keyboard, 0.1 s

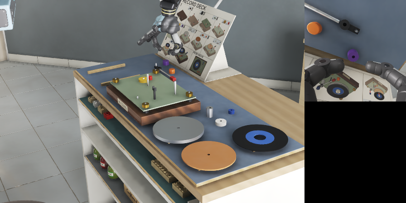R 29 719 2055, -11 99 8, -76 -13 64, 38, tips 0 -32 158, 30 125 157, 0 29 160, -30 124 157. Base. Camera 795, -2 42 91, 100 4 0

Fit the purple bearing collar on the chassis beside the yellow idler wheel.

> d1 f7 w2 x1
